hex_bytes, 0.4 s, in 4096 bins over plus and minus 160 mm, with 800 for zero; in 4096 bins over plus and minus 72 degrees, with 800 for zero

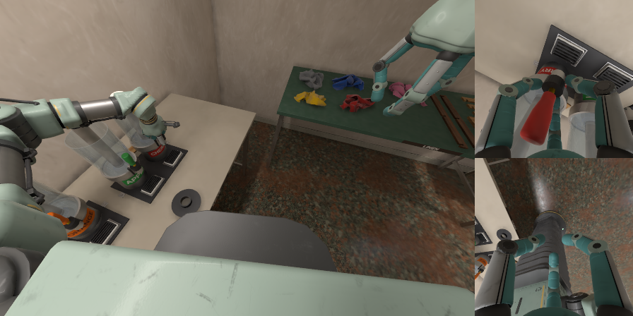R 286 175 256, 0 100 0, 50 0 -87, 32, tips 0 -24 147, 21 12 146, -21 12 146. L -350 525 498, -18 95 27, 53 32 -78, 37, tips 0 29 146, 19 -19 147, -21 -9 146. Base. Camera 1528, 0 81 59, 100 0 0

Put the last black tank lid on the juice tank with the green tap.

800800800800800800C688008008008008008008008008008067BF74A7FB7425E29C28008257FF85E80D7FF7B87C1806800800800
